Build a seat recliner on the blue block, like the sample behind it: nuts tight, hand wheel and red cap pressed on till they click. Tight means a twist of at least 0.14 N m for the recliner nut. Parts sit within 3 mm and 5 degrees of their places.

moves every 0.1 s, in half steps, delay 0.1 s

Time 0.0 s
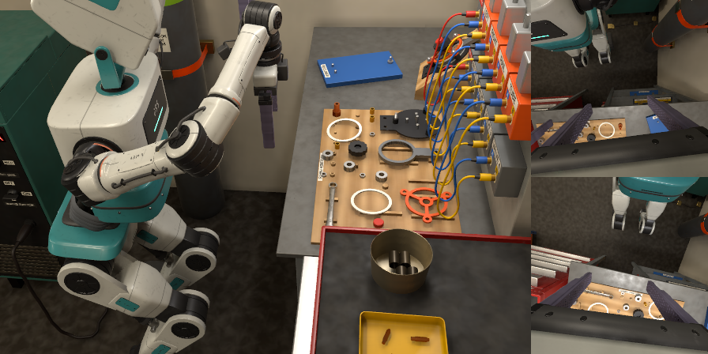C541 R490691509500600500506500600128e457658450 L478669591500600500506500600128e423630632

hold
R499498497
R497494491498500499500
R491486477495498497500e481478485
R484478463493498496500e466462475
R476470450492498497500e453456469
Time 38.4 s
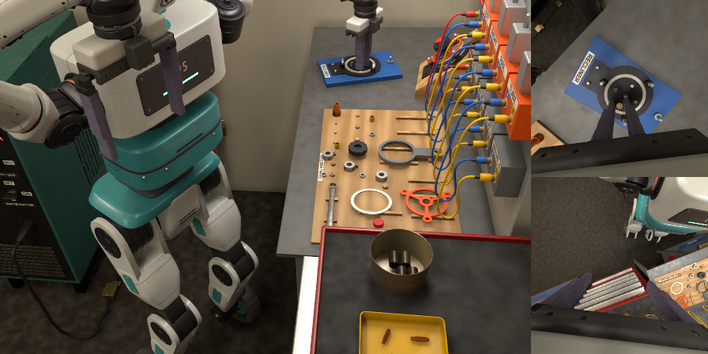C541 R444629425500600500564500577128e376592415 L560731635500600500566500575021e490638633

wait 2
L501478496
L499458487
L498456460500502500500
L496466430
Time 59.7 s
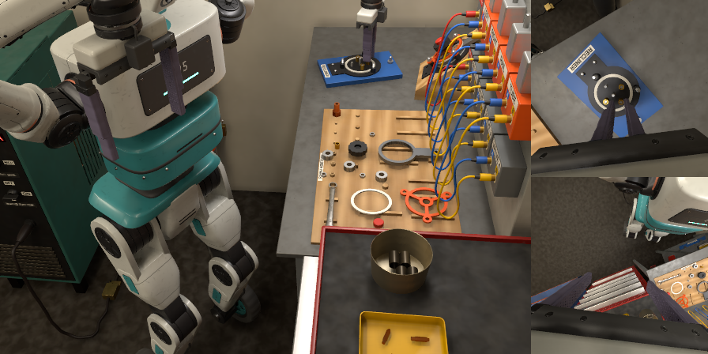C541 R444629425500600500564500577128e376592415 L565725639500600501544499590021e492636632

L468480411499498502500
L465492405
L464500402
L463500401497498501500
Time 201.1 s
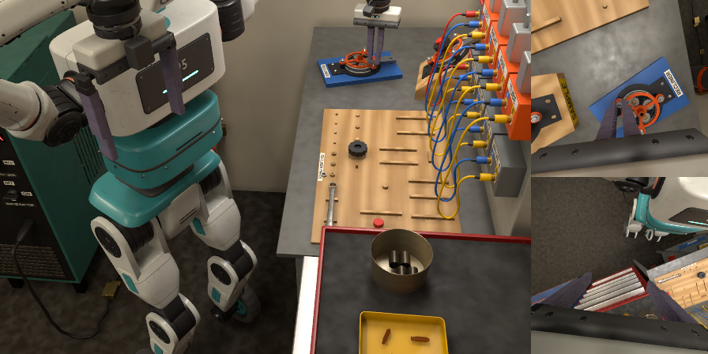C541 R444629425500600500564500577128e376591415 L568725630500600501406499533012e494649632

L500508500
L500506500
hold
hold
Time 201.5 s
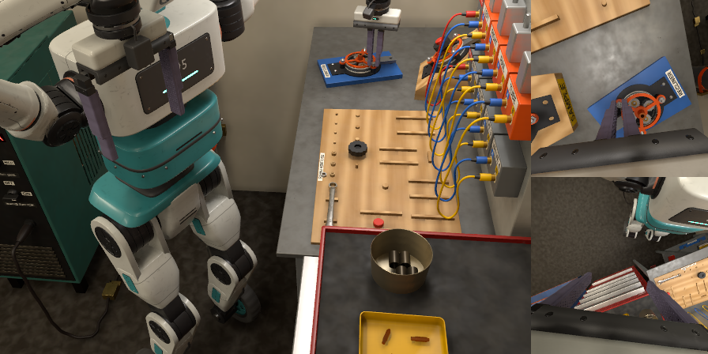C541 R444629425500600500564500577128e376591415 L568726630500600501406499533012e494649632

L500502500500546500500
L500502500500592500500e497506501
L500502500500606500500
L500502500499608502500
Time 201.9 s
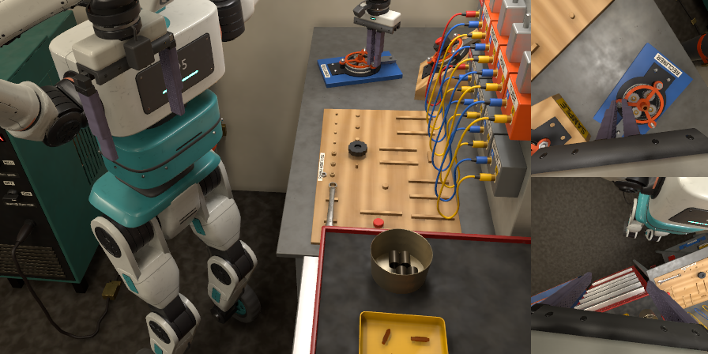C541 R444629425500600500564500577128e376591415 L568726630500600501437500577012e494649632

L500502500499608502500
L500502500500606500500e500504500
L500502500500606500500
L498502499500608500500
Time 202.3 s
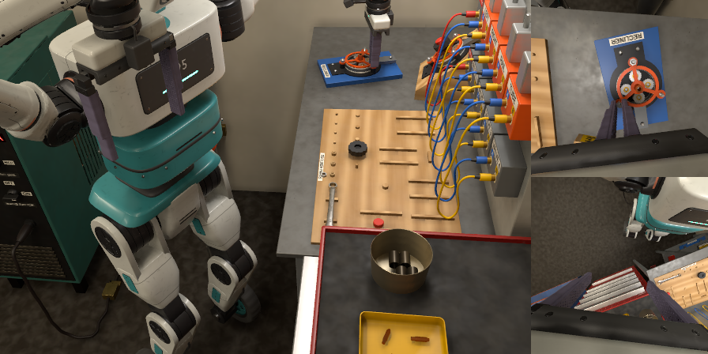C541 R444629425500600500564500577128e376591415 L568727630500600500504500600012e494649632

L498502499500608500500
L498502499499608502500e503502499
L498502499501608503500
L498502499502606501500
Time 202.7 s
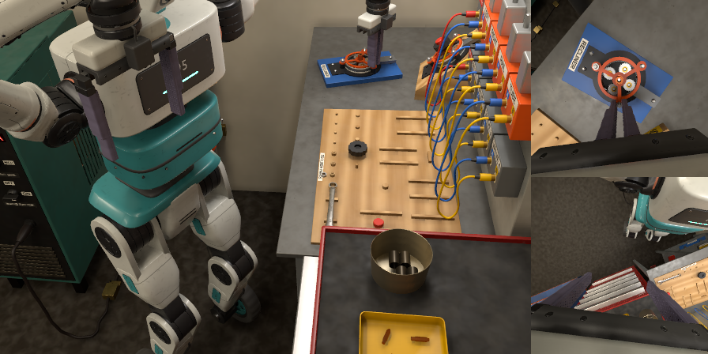C541 R444629425500600500564500577128e376591415 L568727630500600500583500556012e494649632

L498502499500606500500e503502499
L498502499499608502500
L499502497499608502500
L499502497499608502500e498506499
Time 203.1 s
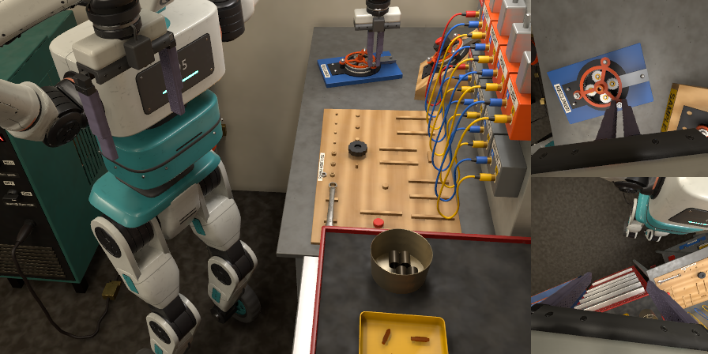C541 R444629425500600500564500577128e376591415 L568727630500600501599500488012e494649632

L499502497499608502500
L499502497499608502500
L499502497499608502500
L499500497499600502500
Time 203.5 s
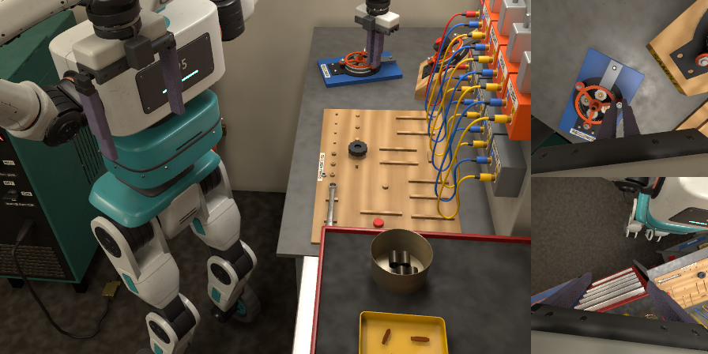C541 R444629425500600500564500577128e376591415 L568727630500600501549501413012e494649632

L499500497499562502500
hold
hold
hold
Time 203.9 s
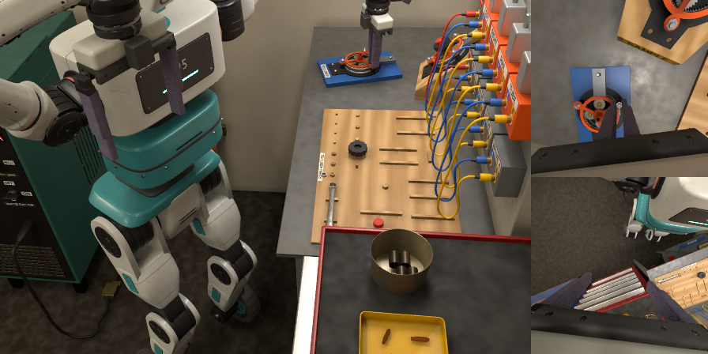C541 R444629425500600500564500577128e376591415 L568727630500600501524501403012e494649632

L499500497500500500510
L499500497500500500509
hold
hold
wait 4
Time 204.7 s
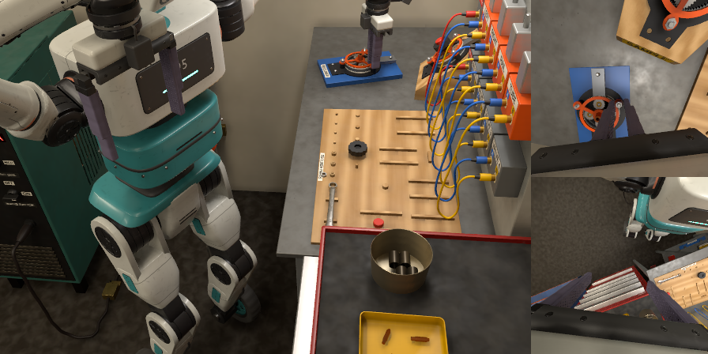C541 R444629425500600500564500577128e376591415 L568727629500600501523501403021e494649632

L500500500500472500500e500506500
L501500503500426500500
L501500503500398500500
L502500501500388500500e498500499
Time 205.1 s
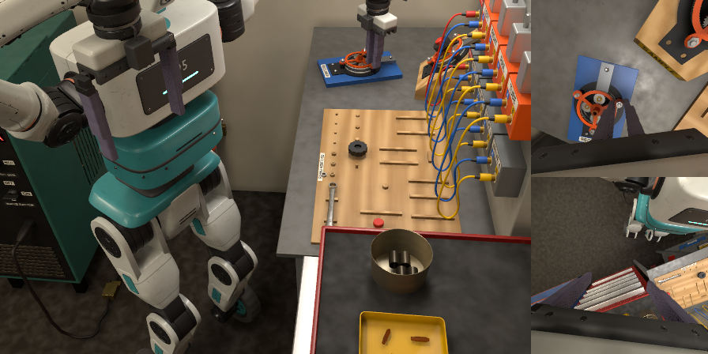C541 R444629425500600500564500577128e376591415 L568727630499600500565501424021e494649632

L500500500501386498500
L500500500501386498500
L499500502500388500500e503504499
L500498500500388500500
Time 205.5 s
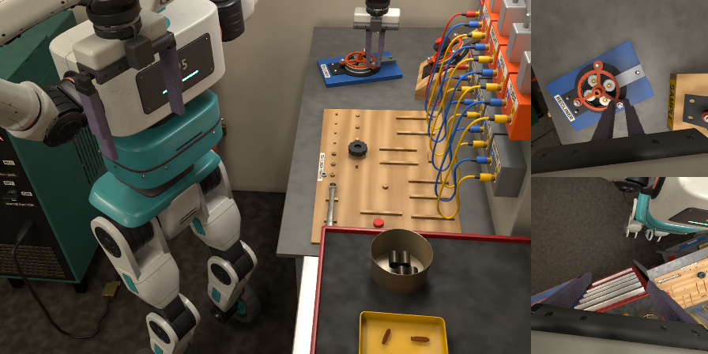C541 R444629425500600500564500577128e376591415 L568727630500600500600500501021e494649632

L500498500500386500500
L500500500500386500500
L500500500500386500500e498506499
L500500500500388500500
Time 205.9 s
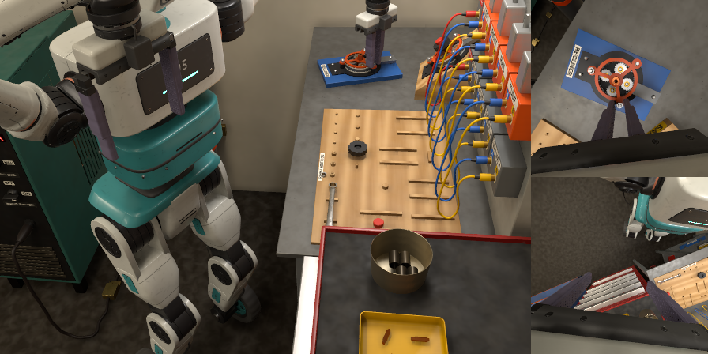C541 R444629425500600500564500577128e376591415 L568727630500600500571500570021e494649632

L500500500500388500500
L500500500502386501500
L501500498501386498500e502500501
L500500500501386498500
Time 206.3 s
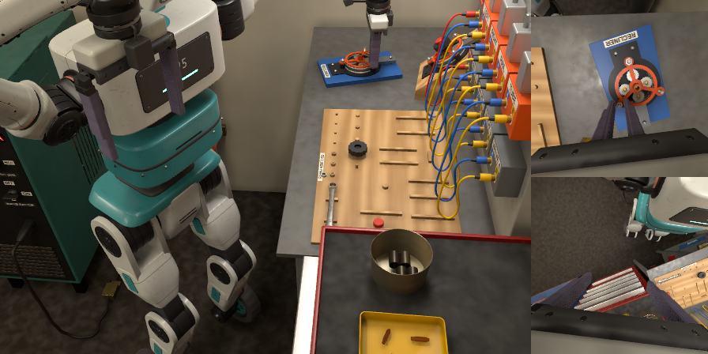C541 R444629425500600500564500577128e376590414 L568726630500600500492499600021e494649632

L499498502500386500500e500504500
L500498500500388500500
L500500500500388500500
L501500498500386500500e498502499
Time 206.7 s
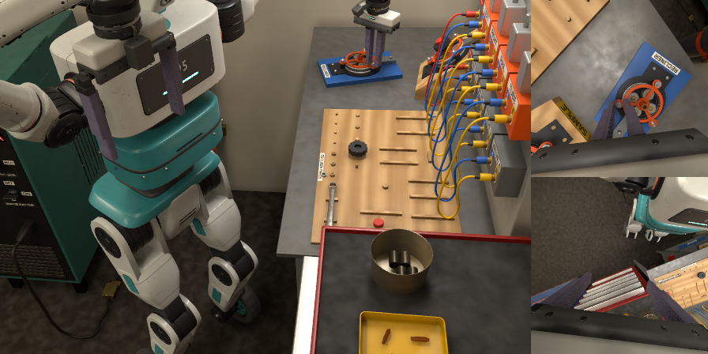C541 R444629425500600500564500577128e376591415 L568726630499600501413499549021e494649632

L500500500500386500500
L500500500501388498500
L500500500501388498500e497500501
L500500500500386500500
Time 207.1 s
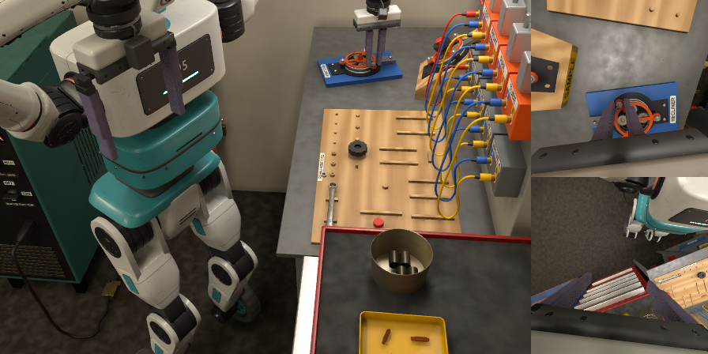C541 R444629425500600500564500577128e376591415 L568726630499600501407500465021e494649632

L500500500498412499479
L500500500501460498500
hold
L500500500500500500500
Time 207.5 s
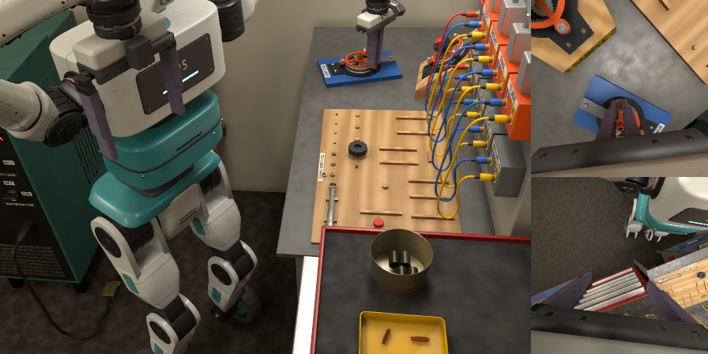C541 R444629425500600500564500577128e376591415 L568726630500600501428500431012e494649632

hold
hold
L500500500500526500500
L500500500500572500500e503506499
L499500497499604502500
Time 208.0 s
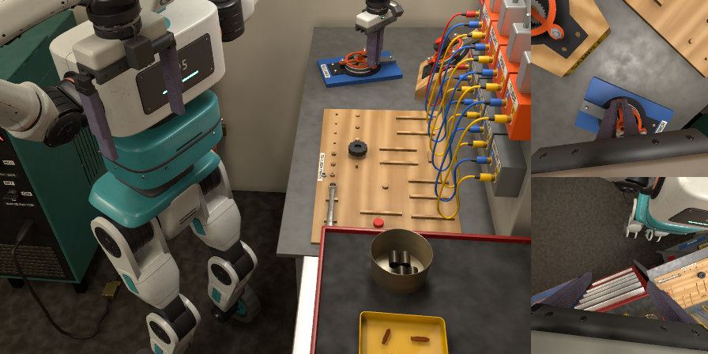C541 R444629425500600500564500577128e376591415 L568726630500600501418500443012e494649632

L499500497499612502500
L499500497499614502500e498504499
L499500497499614502500
L498500499499612502500
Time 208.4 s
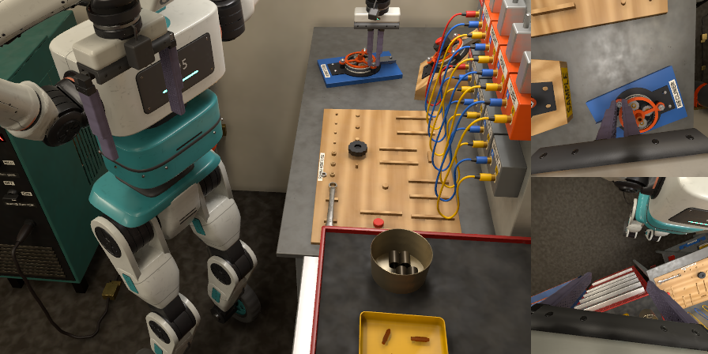C541 R444629425500600500564500577128e376591415 L568726630500600501403500525012e494650632

L498500499499612502500
L498500499499614502500e500500500
L498500499499614502500
L497500498501614503500
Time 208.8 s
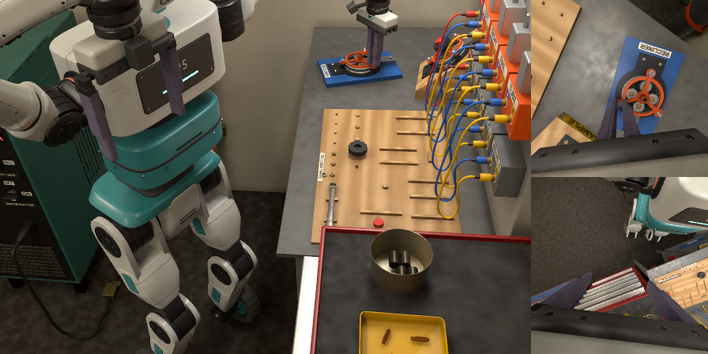C541 R444629425500600500564500577128e376591415 L568726630500600500467500594012e494649632

L497500498502614501500e503500499
L498500499499612502500
L498500499501612503500
L498500499502614501500e498506499
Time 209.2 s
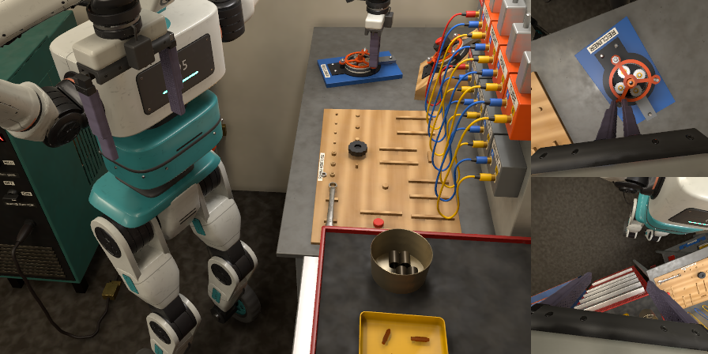C541 R444629425500600500564500577128e376591415 L568726630500600500541500591012e494649632

L498500499500614500500
L498500499499612502500
L498500499499614502500
L500500500500614500500
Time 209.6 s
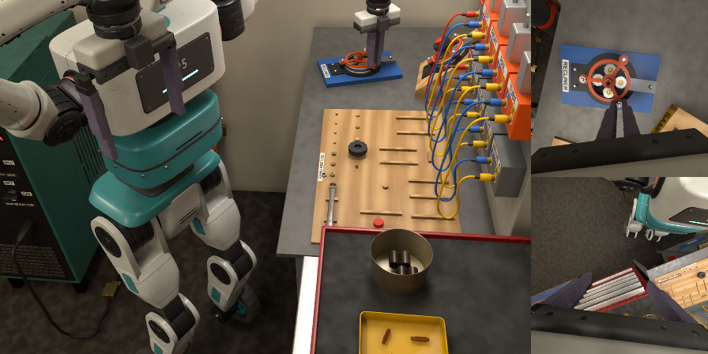C541 R444629425500600500564500577128e376590414 L568726630500600500599500516012e494649632

L500500500500612500500e497506501
L500500500499612502500
L500500500499614502500
L501500498500614500500
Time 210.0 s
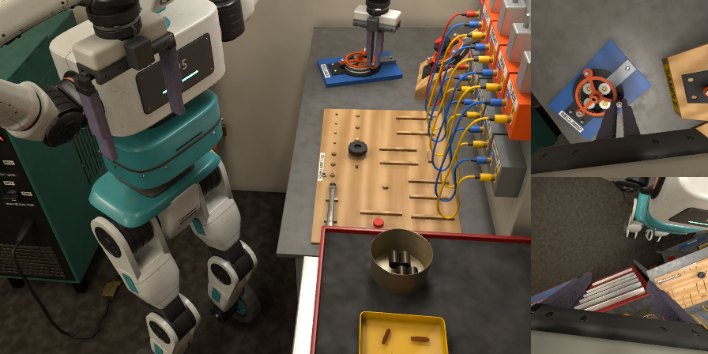C541 R444629425500600500564500577128e376591415 L568726630499600500582501443012e494649632

L501500498500614500500e500502500
L501500498500588500500
L501500498500540500500
hold
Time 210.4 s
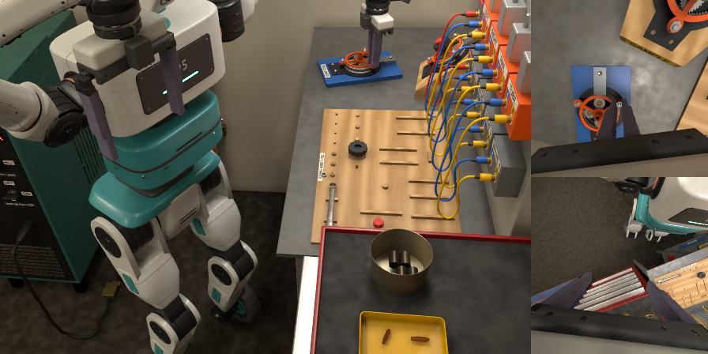C541 R444629425500600500564500577128e376591415 L568727630500600501524501403012e494649632

hold
L501500498498500499510
L501500498498500499509
hold
hold
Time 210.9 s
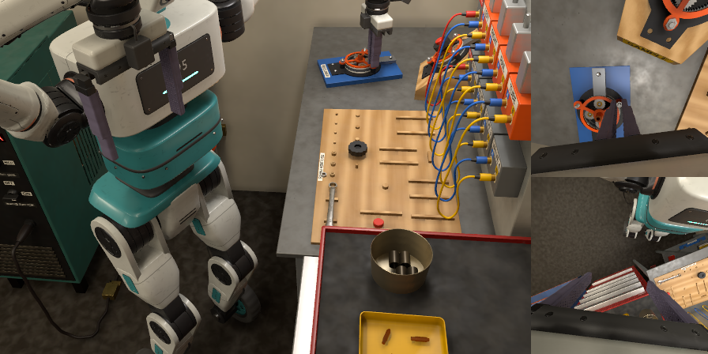C541 R444629425500600500564500577128e376591415 L568727630500600501524501403012e494649632

hold
L500500500
L499500502500492500500
L499500502500452500500
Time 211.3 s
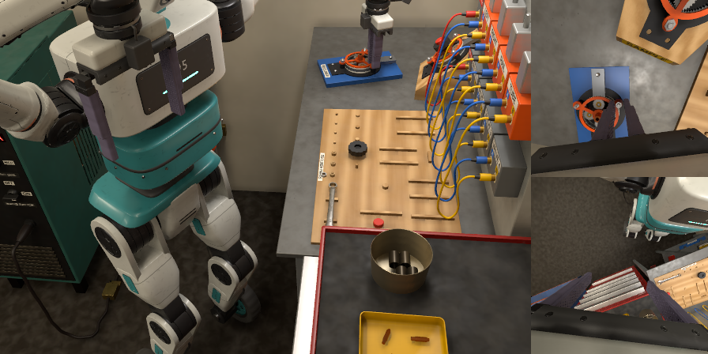C541 R444629425500600500564500577128e376591415 L568726629500600500524500403021e494649632

L499500502500408500500
L499500502500390500500e500502500
L499500502500388500500
L499500502500386500500
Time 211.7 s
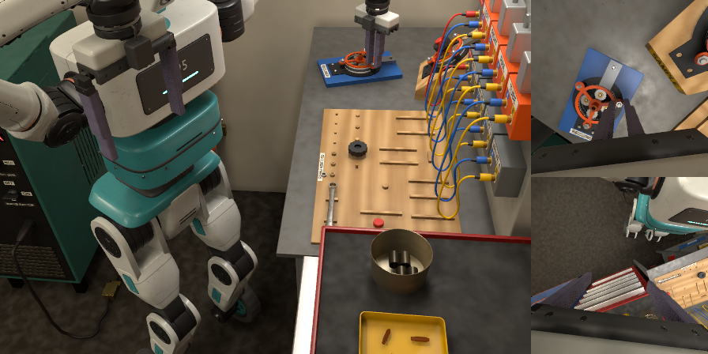C541 R444629425500600500564500577128e376591415 L568726630500600500573500432021e494649632

L500500500502386501500e501502498
L500500500502388501500
L500500500500388500500
L500500500500386500500e496502499
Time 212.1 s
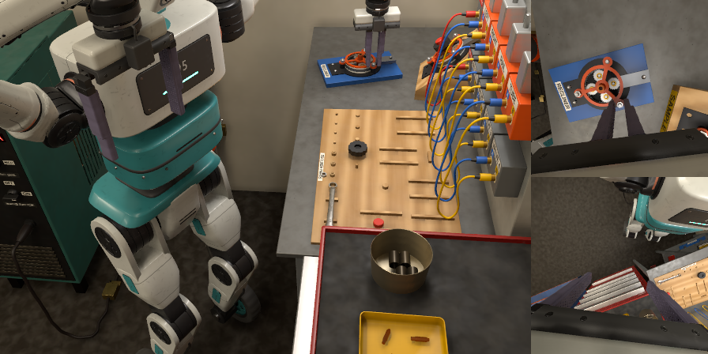C541 R444629425500600500564500577128e376591415 L568726630499600501597500523021e494649632

L500500500500386500500
L500500500500386500500
L500500500500386500500e503502499
L501500498501388498500
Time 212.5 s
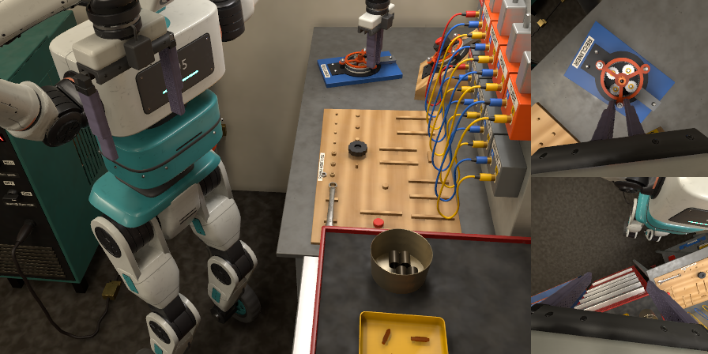C541 R444629425500600500564500577128e376591415 L568726630499600500544500590021e494649632

L500500500501388498500
L499500502500386500500e503502499
L500500500500386500500
L501500498500388500500
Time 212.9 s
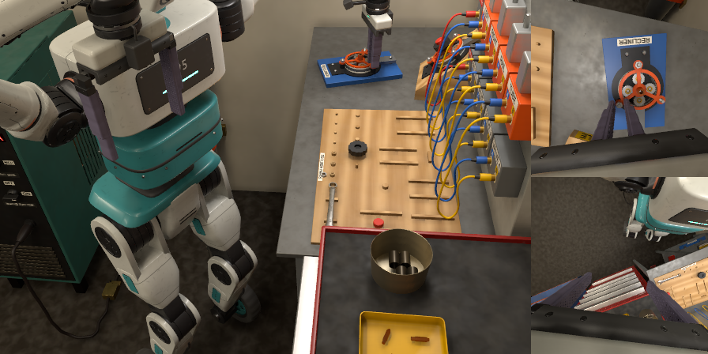C541 R444629425500600500564500577128e376591415 L568726630500600501470499595021e494649632

L499500497500388500500e498504499
L500500500500386500500
L499500502500386500500
L499500502501386498500
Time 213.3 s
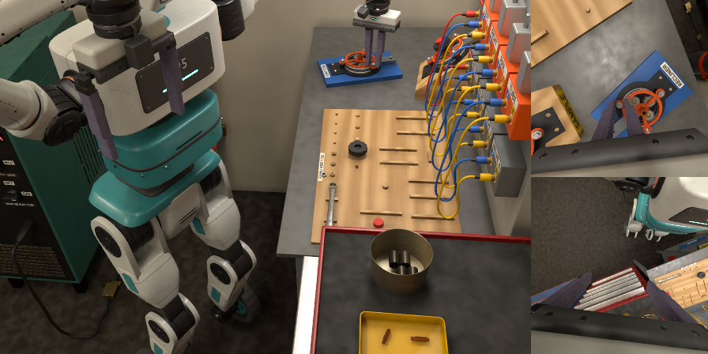C541 R444628425500600500564500577128e376590414 L568726630499600500408499539021e494649632

L500500500501388498500e499502502
L500500500500388500500
L501500498500394500479
L501500498501434498500
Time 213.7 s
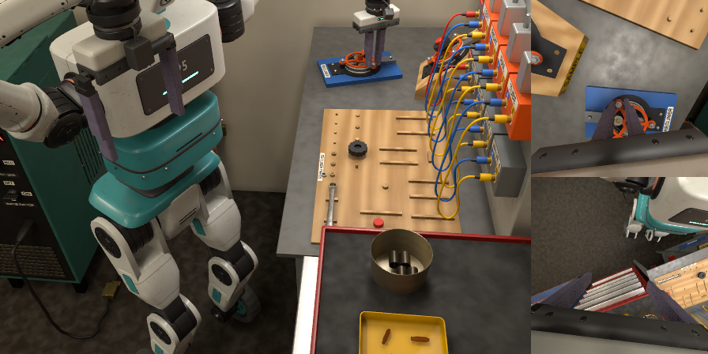C541 R444629425500600500564500577128e376591415 L568726630499600500416500446021e494649632

L500500500
L499500502500498500500
hold
hold
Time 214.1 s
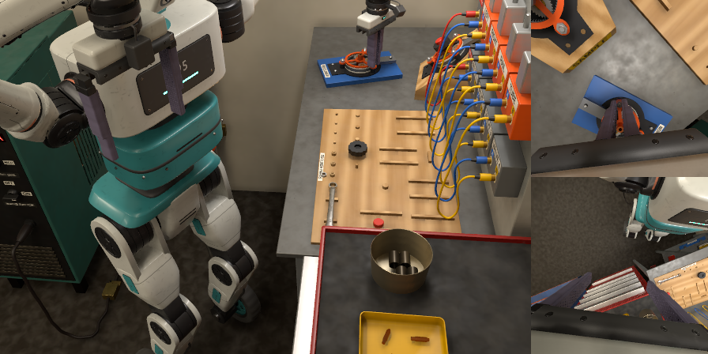C541 R444629425500600500564500577128e376591415 L568727630500600501428500431012e494649632

L497500501500508500500
L497500501500548500500e500506500
L497500501499592502500
L499500502499610502500
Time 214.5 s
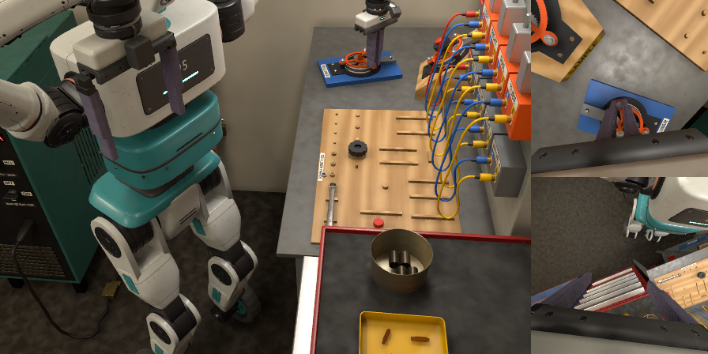C541 R444629425500600500564500577128e376591415 L568727630500600500408500461012e493649632

L499500502499614502500e498504499
L499500502499614502500
L500500500500614500500
L500500500502614501500
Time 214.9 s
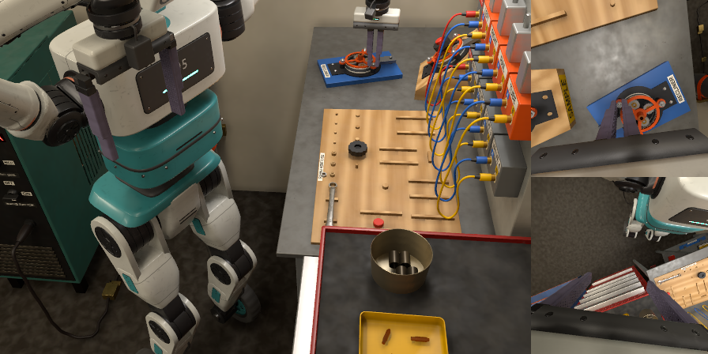C541 R444629425500600500564500577128e376591415 L568727630500600500411500546012e494649632

L500500500502612501500e500500500
L500500500500612500500
L500500500500614500500
L500500500500614500500e501504498
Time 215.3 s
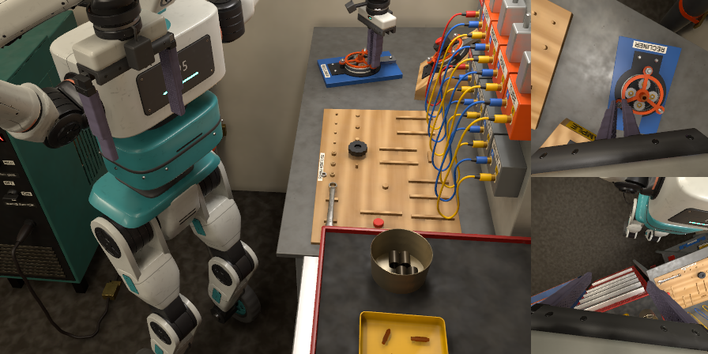C541 R444629425500600500564500577128e376591415 L568727630500600500467500594012e494649632

L500500500500614500500
L500500500500614500500
L500500500502612501500
L500500500502612501500e503502499
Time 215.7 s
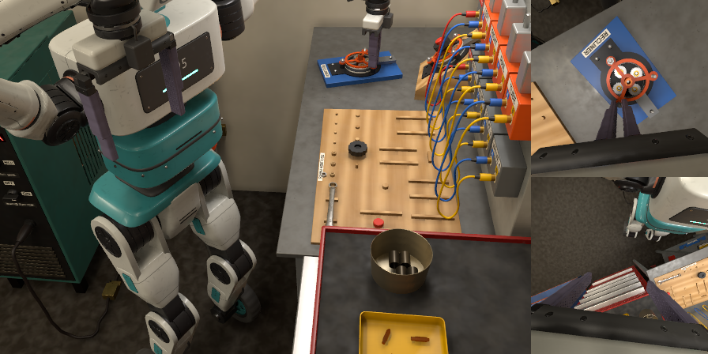C541 R444629425500600500564500577128e376590414 L568727630500600500551500586012e494649632

L500500500500614500500
L500500500500614500500
L500500500500614500500e503502499
L500500500500614500500
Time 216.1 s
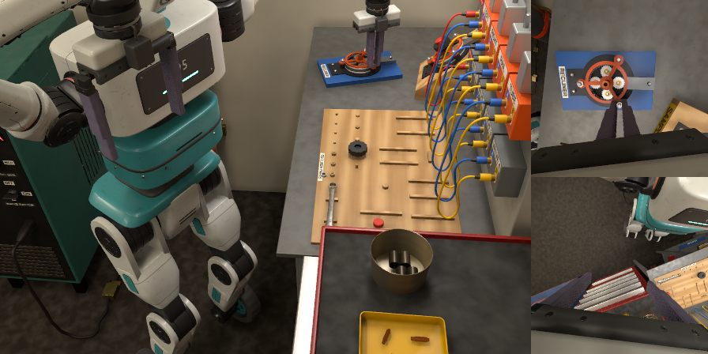C541 R444629425500600500564500577128e376591415 L568727630500600500599500516012e494649632

L500500500499612502500
L500500500499612502500
L500500500500614500500e500502500
L500500500500614500500
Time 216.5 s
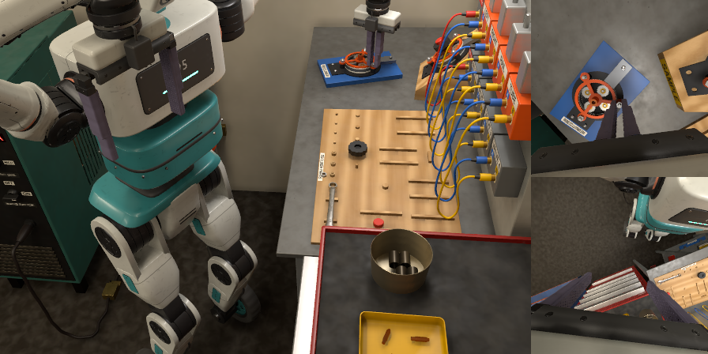C541 R444629425500600500564500577128e376591415 L568727630500600500576500435012e494649632

L500500500500604500500
L501500498500564500500
L500500500500522500500
L500500500500504500500
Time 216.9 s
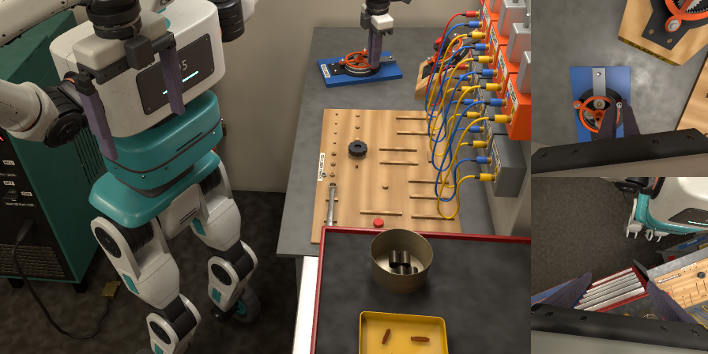C541 R444629425500600500564500577128e376591415 L568727630500600500524500403012e494649632

hold
L500500500500500500510
L500500500500500500509
hold
hold
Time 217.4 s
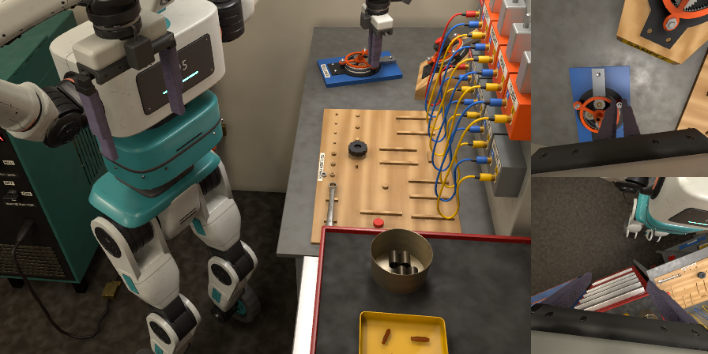C541 R444629425500600500564500577128e376591415 L568727630500600500524500403020e494649632

L500500500500492500500
L500500500500450500500e498510499
L500500500500408500500
L499500502500390500500
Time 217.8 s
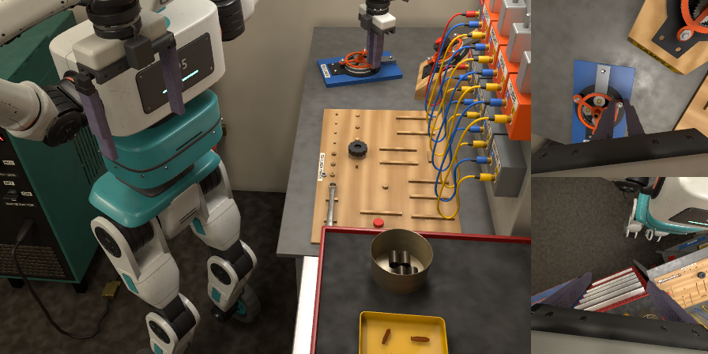C541 R444628425500600500564500577128e376590415 L568727629500600500548500412021e494650632

L499500502502388501500
L500500500501388498500
L501500498501386498500e494504501
L500500500500386500500
